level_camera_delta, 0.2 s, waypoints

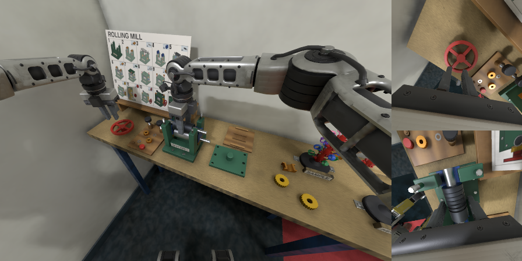R -43 339 375, 0 100 0, 40 0 92, 52. L -363 351 449, 0 100 0, 100 0 1, 24. Base. Camera 1292, 0 70 72, 100 0 0

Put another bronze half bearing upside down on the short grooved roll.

R500476500 L500500500 B500500500
